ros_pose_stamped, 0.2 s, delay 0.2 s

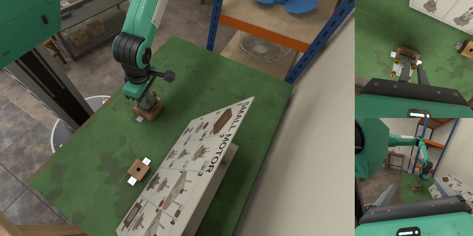R 323 -310 329, 14 99 -7, 90 -10 42, 110. L 509 71 100, 1 0 -100, 17 -99 0, 20. Base. Camera 795 -177 617, -27 42 -87, 84 54 0
right_pose: {position: {x: 0.3231, y: -0.3096, z: 0.3291}, orientation: {x: -0.437, y: -0.586, z: -0.600, w: 0.325}}
right_gripper: {position: 0.1100}
left_pose: {position: {x: 0.5090, y: 0.0708, z: 0.0997}, orientation: {x: 0.996, y: 0.085, z: 0.004, w: 0.001}}
left_gripper: {position: 0.0198}
base: {forward: 0.0000, left: 0.0000, turn_left: 0.000}

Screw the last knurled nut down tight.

right_pose: {position: {x: 0.3232, y: -0.3094, z: 0.3291}, orientation: {x: -0.438, y: -0.586, z: -0.600, w: 0.325}}
left_pose: {position: {x: 0.5085, y: 0.0702, z: 0.0991}, orientation: {x: 0.852, y: 0.524, z: 0.004, w: -0.001}}
base: {forward: -0.0002, left: 0.0000, turn_left: 0.000}
